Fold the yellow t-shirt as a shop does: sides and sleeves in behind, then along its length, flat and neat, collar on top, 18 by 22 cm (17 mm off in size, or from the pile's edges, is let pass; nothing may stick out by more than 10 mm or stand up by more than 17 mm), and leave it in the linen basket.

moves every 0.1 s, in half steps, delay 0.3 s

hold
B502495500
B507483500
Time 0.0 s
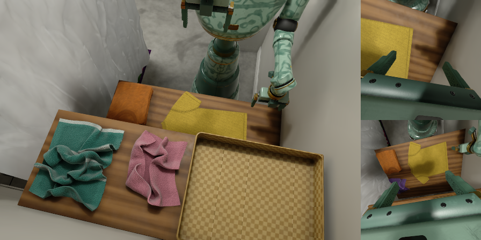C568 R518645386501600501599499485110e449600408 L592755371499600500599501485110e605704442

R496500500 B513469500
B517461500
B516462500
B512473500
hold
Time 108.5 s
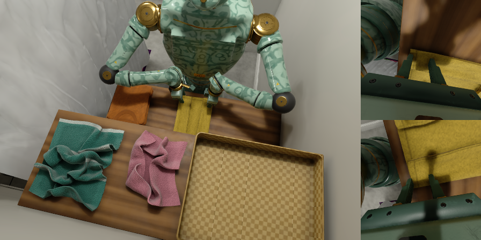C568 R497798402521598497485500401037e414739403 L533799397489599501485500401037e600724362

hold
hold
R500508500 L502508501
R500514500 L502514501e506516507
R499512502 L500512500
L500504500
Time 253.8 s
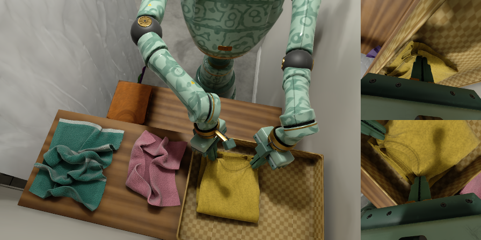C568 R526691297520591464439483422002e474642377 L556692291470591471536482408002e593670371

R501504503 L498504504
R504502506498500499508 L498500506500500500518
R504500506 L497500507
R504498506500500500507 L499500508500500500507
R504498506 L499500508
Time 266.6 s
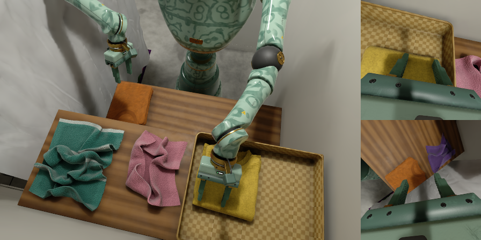C568 R441709380498593462452466419061e388643447 L522689263483569430403499523057e565660365

L500514500
L500510500500500500503
L500506500
hold
hold
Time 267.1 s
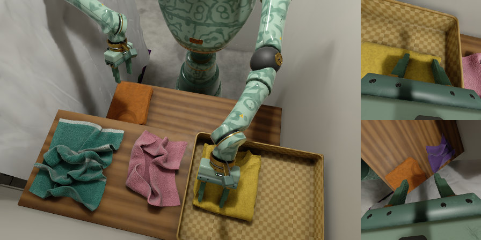C568 R441709380498593462452466419061e388643447 L522693263483569430403499523056e564661366

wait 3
L500502500
L500504500
L500506500
L500506500
hold
hold
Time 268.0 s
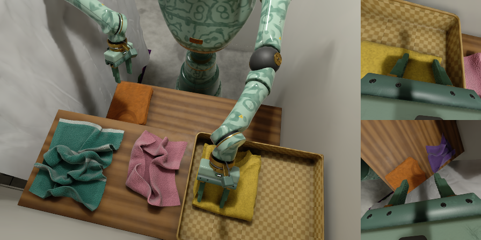C568 R441709380498593462452466419061e388643447 L522694263483569430403499523056e564661366

L500494500
L500484500
L502474501
L502468501
L506464501
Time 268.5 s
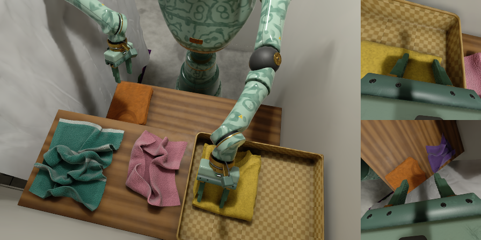C568 R441709380498593462452466419061e388643447 L522693263483569430403499523056e564661366

L511462500
L519466497
L526470496
L535474495
L542480494500500500503
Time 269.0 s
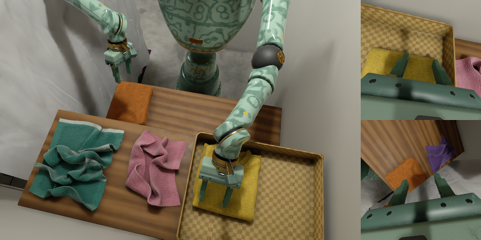C568 R441709380498593462452466419061e388643447 L524685262483569430403500523056e566658365

L543486492
L544490493
L541494492
L540498493
L535500494
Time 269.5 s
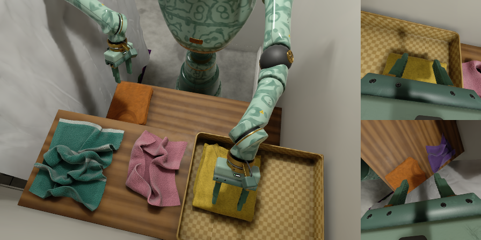C568 R441709380498593462452466419061e388643447 L534680261483569430403499523059e572657364

L531500494
L527502494
L521500496
hold
L504500500
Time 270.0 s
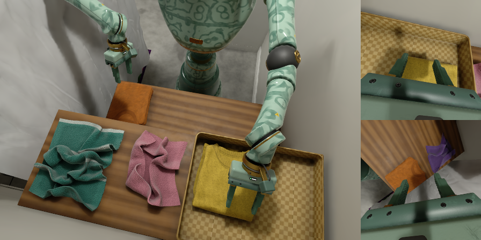C568 R441709380498593462452466419061e388643447 L543681259483569430403499523059e576657364

hold
hold
L499502502500500500497
L500506500500500500490
L500510500
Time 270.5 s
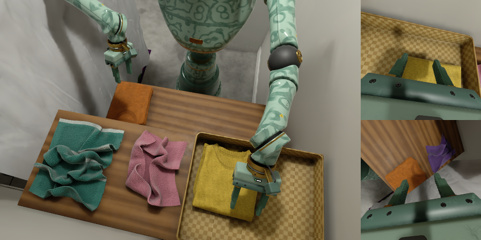C568 R441709380498593462452466419061e388643447 L544681258483569430403500523059e577657364

L500514500498500499494
L500518500
L501520498500500500493
L501520498
L500520500
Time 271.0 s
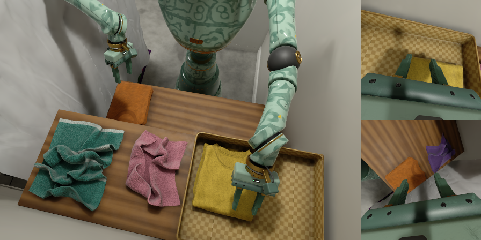C568 R441709380498593462452466419061e388643447 L544684258483569430403500523043e577659364

L500522500
L500522500
L500522500
L500520500
L501518498
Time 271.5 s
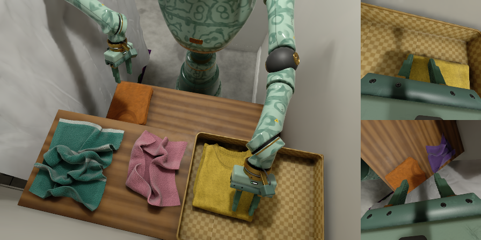C568 R441709380498593462452466419061e388643447 L544690257483569430403500523036e576660364

L501516498
L500512500
L500510500
hold
hold
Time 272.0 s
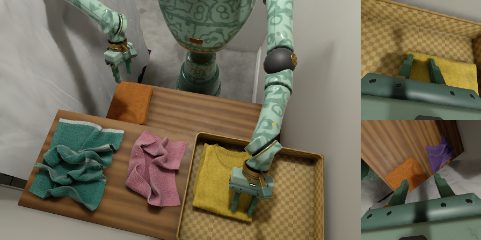C568 R441709380498593462452466419061e388643447 L544694257483569430403500523036e575661365

hold
L500494500
L500484500
L499474502
L499468502500500500503
L494464504
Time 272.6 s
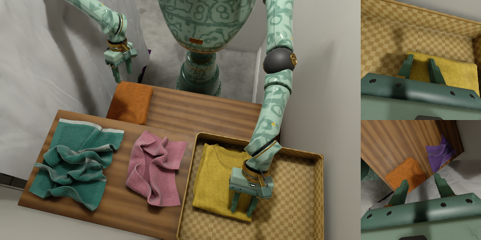C568 R441709380498593462452466419061e388643447 L544693257483569430403500523036e575661365

L484462506
L474468510
L467478510500500500504
L463486510
L463490510
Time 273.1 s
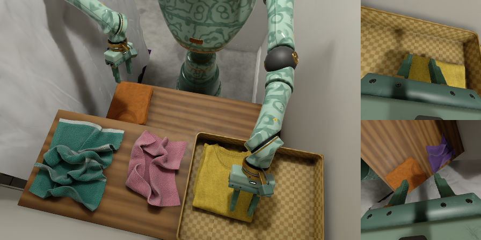C568 R441709380498593462452466419061e388643447 L541685258483569430403500523039e575658364

L463496510
L466500509500500500503
L473502506
L479502504
L489502504
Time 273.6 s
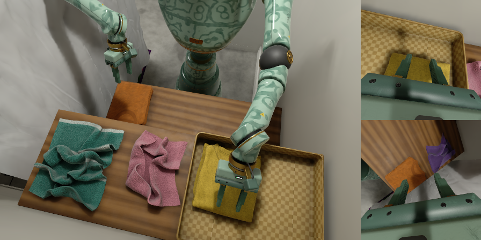C568 R441709380498593462452466419061e388643447 L532683260483569430403500523046e570657364

hold
hold
hold
L496500500500500500497
L492500503500500500491
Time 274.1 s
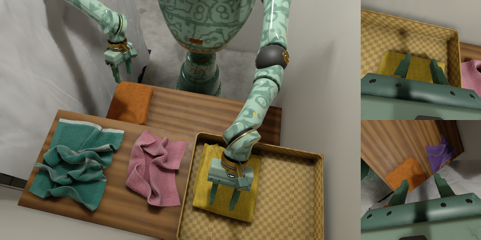C568 R441709380498593462452466419061e388643447 L529684261483569430403500523046e568657365

L487500505
L484502506500500500494
L482506505
L482508505500500500492
L482512507
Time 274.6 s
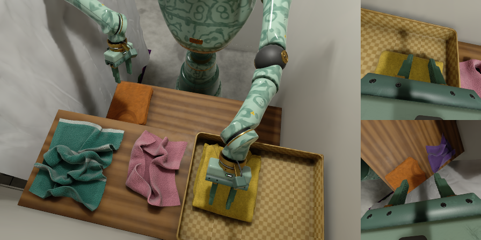C568 R441709380498593462452466419061e388643447 L526684262483569430403500523031e567657365

L483516508500500500497
L487520505
L492522503
L495524502
L497522501
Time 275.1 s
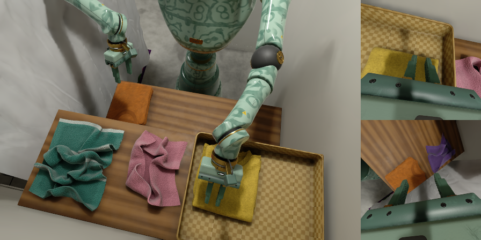C568 R441709380498593462452466419061e388643447 L522688263483569430403500523020e564659365

L500520500
L501516498
L501514498
L498510499
hold
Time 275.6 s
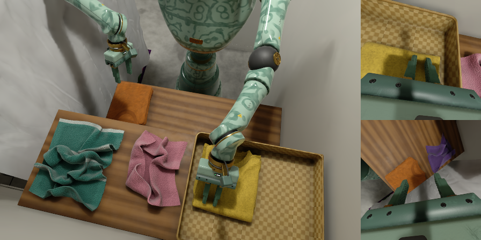C568 R441709380498593462452466419061e388643447 L521694263483569430403500523020e563661366

L500502500
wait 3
L502492501
L502480501
L502468501
L499462502500500500506
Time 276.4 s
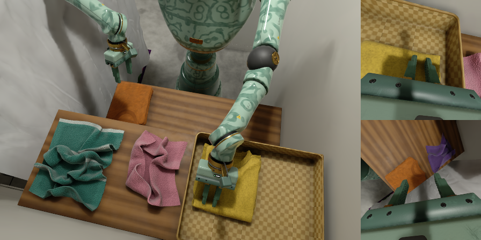C568 R441709380498593462452466419061e388643447 L521695263483569430403500523020e562660366

L501456507
L502452512500502500513
L504448515503502499500
L505450519503502499508
L502454529504502500500
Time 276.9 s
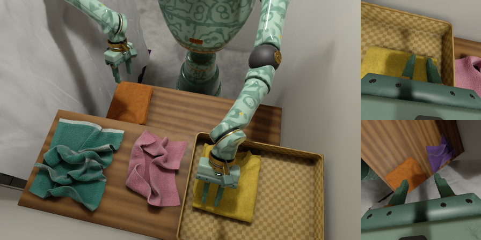C568 R441709380498593462452466419061e388643447 L521686263483569430403500523038e564658365

L505462539504504500508
L507466549504504500500e540516498
L509472559505504498506
L511478566507504499500
L509488569507504499504
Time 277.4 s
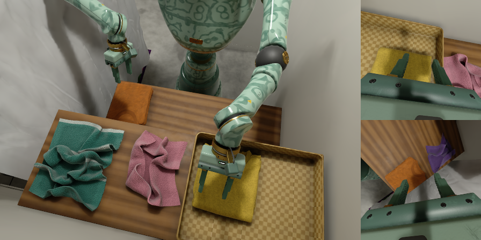C568 R441709380498593462452466419061e388643447 L522674270482571432403500526055e571660365

L507494569507504499500
L505500568507504499504
L505502568508504497500
L505502570508504497500
L505500568507504499500
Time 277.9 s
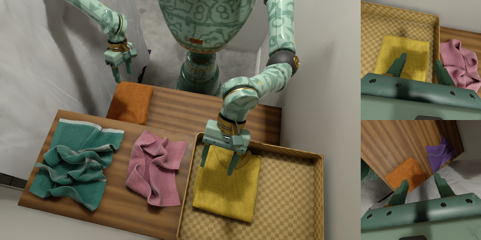C568 R441709380498593462452466419061e388643447 L524670287480575436404500529069e581667366

L505502568507506499500
L505504563508506497500
L504506561508504497500
L506510557507502499500
L504512556507504499500
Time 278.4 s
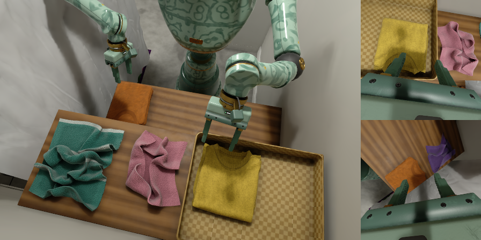C568 R441709380498593462452466419061e388643447 L526670305479578441406500534069e587671368

L504514552508504497500
L503516549508504497500e515504505
L503516543507502499500
L503514538507502499500
L504512532
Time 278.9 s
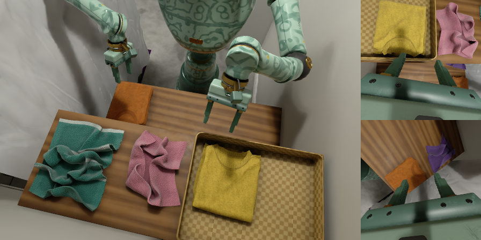C568 R441709380498593462452466419061e388643447 L527673319479581446407501536069e593672369

L503510528503502499500
L501506518503502499500
hold
L500500500
hold
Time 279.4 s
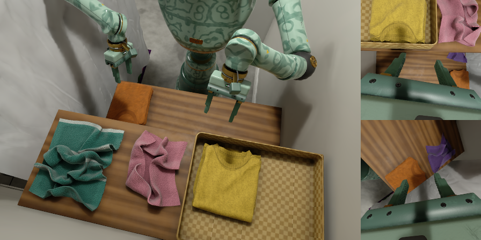C568 R441709380498593462452466419061e388643447 L528676327479583449408500538069e597672370

hold
hold
hold
hold
hold
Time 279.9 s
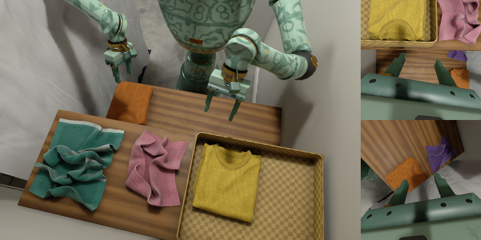C568 R441709380498593462452466419061e388643447 L528676327479584449408500538069e597672370

hold
hold
hold
hold
hold
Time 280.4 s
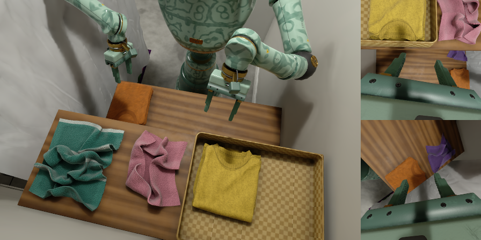C568 R441709380498593462452466419061e388643447 L528676327479584450408500538069e597672370

done
